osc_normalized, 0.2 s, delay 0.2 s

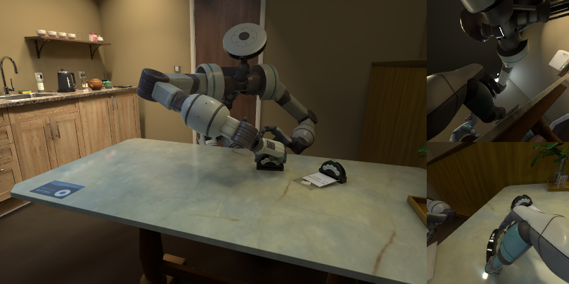R 655 -135 48, -57 37 -74, 54 84 0, 65, tips 22 -2 155, 22 114 156, 8 54 85. L 352 32 39, 6 -97 -23, 20 24 -95, 40, tips 21 -28 153, 30 -88 155, 6 -88 154. Camera 1542 -823 447, -87 40 -28, 42 91 0

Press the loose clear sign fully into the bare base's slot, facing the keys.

[0.000, 0.000, 0.000, 0.000, 0.000, 0.000, 0.15, 0.000, 0.000, 0.000, 0.000, 0.000, 0.000, -0.002, 0.000, -0.018, -0.006, 0.003, -0.084, -0.157, 0.098, 0.147, 0.33, 0.000, 0.000, 0.000, 0.000, 0.000, 0.000, 0.000, 0.000, 0.000]
